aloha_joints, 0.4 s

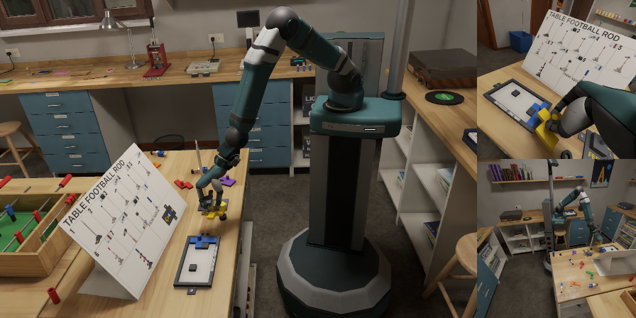R joints 39 43 111 -13 38, 530 -338 908, 33 21 -92, 36 -93 -8, 2, tips 15 33 124, 16 57 125, 7 44 69. Torso joints 703. Base. Camera 1312 106 1608, -79 -34 -51, -34 93 -9
[0.680, 0.757, 1.937, -0.220, 0.663, 0.02, 0.015, 0.033, 0.124, 0.016, 0.057, 0.125, 0.007, 0.044, 0.069, 0.703, 0.000, 0.000, 0.000]

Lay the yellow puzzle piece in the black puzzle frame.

[0.591, 0.990, 1.625, -0.191, 0.558, 0.00, 0.015, 0.036, 0.123, 0.016, 0.054, 0.124, 0.007, 0.044, 0.070, 0.703, 0.000, 0.000, 0.000]
